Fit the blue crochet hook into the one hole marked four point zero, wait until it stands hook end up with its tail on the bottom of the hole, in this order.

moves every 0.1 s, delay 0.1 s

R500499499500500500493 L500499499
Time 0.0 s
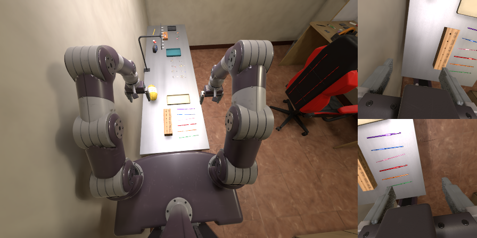C561 R549666372500600499600500509094e547556326 L444659371500600500600500509094e447555319

R499500499500498500500
R498502500500495500493
R495504501500490500500
R492507503500485500493
R489511504501483500500
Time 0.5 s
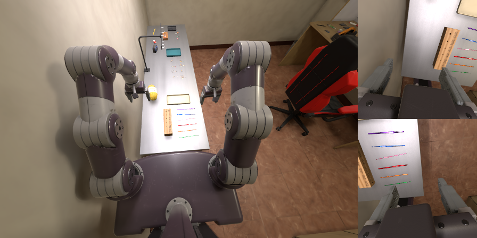C561 R547668373500600499597500524073e546558327 L445659371500600500600500509094e447555319

R487515506501482500494
R485518506500482500500
R484521507500482500493
R485523507501481500500
R485524507501481500493
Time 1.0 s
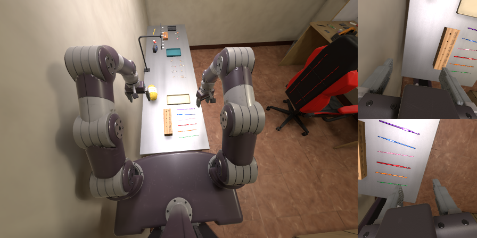C561 R539679377501600499583500555060e541567333 L445659371500600500600500509094e447555319

R485524507501482500500
R484524507501482501493
R485524507501482501500
R485525507500482500493
R484525507500482500500
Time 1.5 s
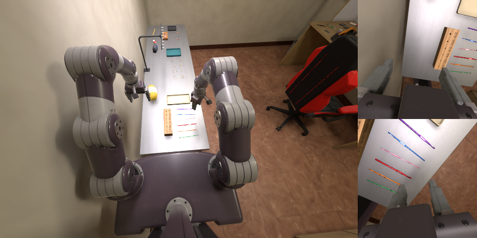C561 R531693381501600499559500580039e536580339 L445659371500600500600500509094e447555319

R484524507501481500493
R486524507501482500500
R487524506501482501500
R488523505501482501500
R490521505501482500500
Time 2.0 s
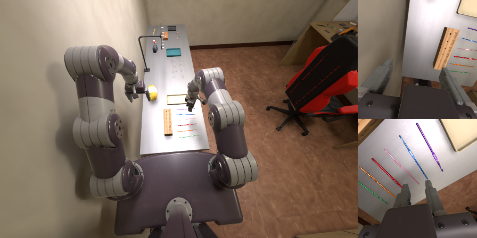C561 R523707385500600499528501596032e531594343 L445659370500600500600500509094e448555319

R492518504501482500500
R493514502501483501500
R495509501501486501500
R498505501501490500500
R499502500501495500500
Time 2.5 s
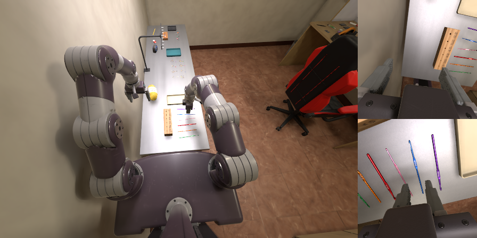C561 R520715386500600500500500600032e529602344 L445659370500600500600500509094e448555319

R500501499500498500500
hold
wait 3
R500498499
R500497498
hold
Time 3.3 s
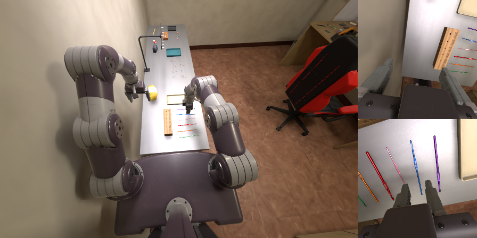C561 R520715386500600500498500600032e529602344 L445659370500600500600500509094e448555319

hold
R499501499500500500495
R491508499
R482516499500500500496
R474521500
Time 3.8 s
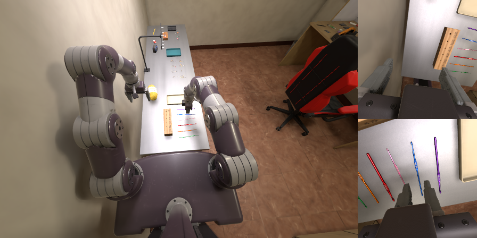C561 R517717386500600500498500600022e526606344 L445659371500600500600500509094e447555319

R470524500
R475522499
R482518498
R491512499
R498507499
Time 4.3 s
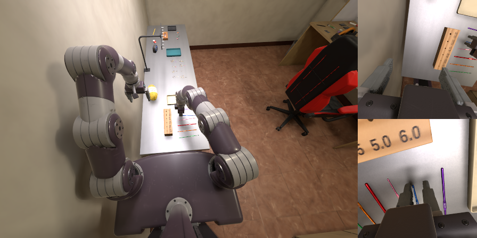C561 R505729386501600499498501600023e520621341 L445659370500600500600500509094e448555319

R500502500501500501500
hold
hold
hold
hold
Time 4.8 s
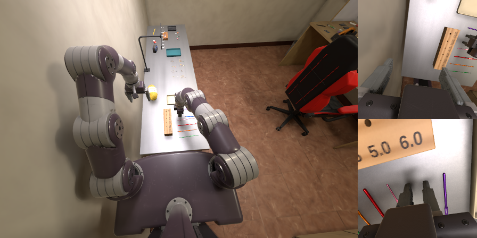C561 R504730387500600500498500600023e520621341 L445659371500600500600500509094e448555319

hold
R502493499501500500497
R505487498501500500495
R514486495
R524490491
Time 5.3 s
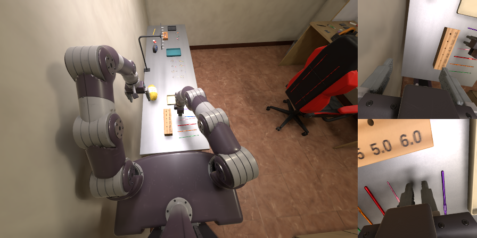C561 R506727386500600501498499600018e521615342 L445659371500600500600500509094e448555319

R528494490
R529498490
R522502492
R514506495
R507511497
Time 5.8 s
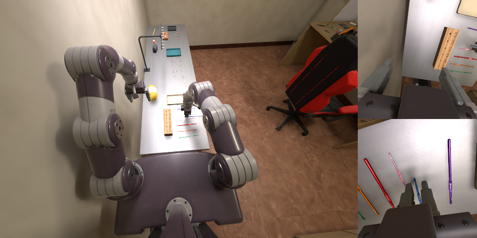C561 R519726382500600501498499600018e528610343 L445659371500600500600500509094e447555319

R502513498
R501508499
hold
R500501499
hold
